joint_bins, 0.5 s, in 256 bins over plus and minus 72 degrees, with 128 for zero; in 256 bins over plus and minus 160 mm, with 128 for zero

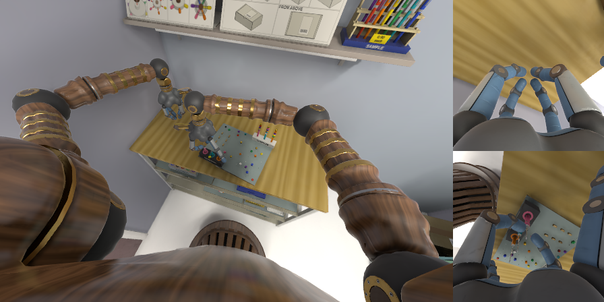R joints 0 74 -89 93 74 -92 126, 535 220 957, 0 0 -100, 84 -54 0, 21, tips 0 -20 163, 143 0 160, 0 20 163, -146 0 158. L joints 61 84 -98 89 84 -81 101, 715 444 961, 0 0 -100, -32 -95 0, 19, tips 0 20 179, 20 0 179, 0 -19 179, -19 0 179. Torso joints 388. Base. Camera 107 18 1619, 53 10 -84, 19 -98 0

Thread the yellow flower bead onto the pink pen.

129 139 127 142 128 125 103 28 128 128 128 128 128 128 128 128 128 128 128 128 128 128 128 128 128 128 128 25 128 128 128 128 128 128 128 128 128 128 128 128 128 128 128 128
